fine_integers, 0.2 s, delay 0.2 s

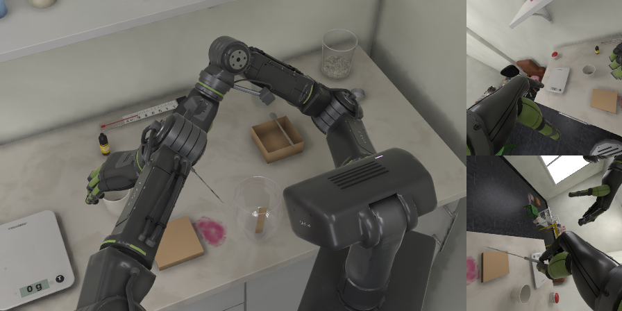R 430 -255 1169, 37 18 -91, -8 98 16, 0, tips 16 35 125, 17 51 125, 6 45 62, -10 43 56, -22 42 51. L 423 -60 1275, 0 0 -100, -100 0 0, 96, tips 15 12 123, 21 -106 124, 4 -106 125, -13 -107 122, -28 -104 102. Camera 16 501 2148, 25 -61 -75, -93 -37 -1
43028,-25460,116905,-693,27443,2477,0,1553,3520,12456,1663,5112,12539,646,4529,6233,-1034,4262,5610,-2211,4221,5081,42265,-6014,127469,-22222,22207,46,9600,1502,1195,12310,2112,-10563,12425,398,-10616,12531,-1257,-10692,12153,-2815,-10435,10223

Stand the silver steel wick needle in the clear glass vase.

40596,-26155,118928,-3120,26075,3165,52,1787,4715,12070,1763,4621,12342,649,4449,6283,-1069,4211,5595,-2172,4221,5069,42286,-6005,127469,-22223,22204,22,9600,1502,1195,12310,2112,-10562,12425,398,-10616,12531,-1257,-10692,12153,-2815,-10435,10223
